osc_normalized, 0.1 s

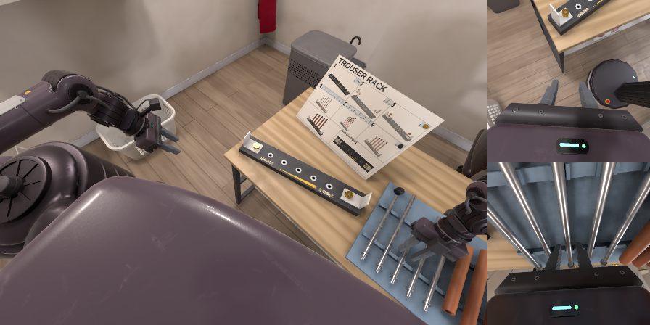R 420 -390 42, -41 8 -91, -21 -98 1, 28. L 301 414 191, 35 -36 -87, -71 -71 1, 41. Base. Head 31 60. Camera 111 35 697, 43 26 -87, 51 -86 0

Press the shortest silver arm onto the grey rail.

[0.001, -0.004, -0.025, 0.007, -0.005, -0.001, 0.49, 0.000, 0.000, 0.000, 0.000, 0.000, 0.000, 0.26, 0.000, 0.000, 0.000, 0.000, 0.000]
